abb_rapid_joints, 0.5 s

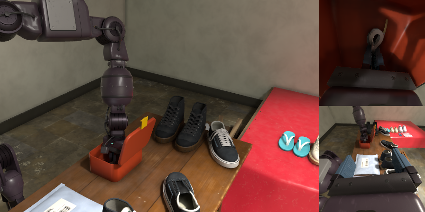R joints 37 44 -2 129 106 -59 114, 559 -123 853, 5 99 -15, 98 -1 22, 94. L joints 70 85 -96 99 -112 22 -44, 490 457 489, 1 -12 -99, -100 -1 -1, 7. Torso joints 72. Camera 1131 -380 1262, -42 79 -44, 87 49 5
T_ROB_R: MoveAbsJ [37.5,43.5,-2.0,128.5,105.8,-59.0,114.2], vmax, fine, tool0;
T_ROB_R: g_MoveTo 94.0;
T_ROB_L: MoveAbsJ [69.9,84.9,-96.2,98.7,-112.1,21.9,-44.1], vmax, fine, tool0;
T_ROB_L: g_MoveTo 6.8;
Set_torso [71.8];

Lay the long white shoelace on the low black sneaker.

T_ROB_R: MoveAbsJ [37.4,43.5,-2.0,128.5,105.8,-59.0,114.2], vmax, fine, tool0;
T_ROB_L: MoveAbsJ [70.9,89.0,-95.3,103.6,-112.0,23.8,-44.0], vmax, fine, tool0;
T_ROB_L: g_MoveTo 6.5;
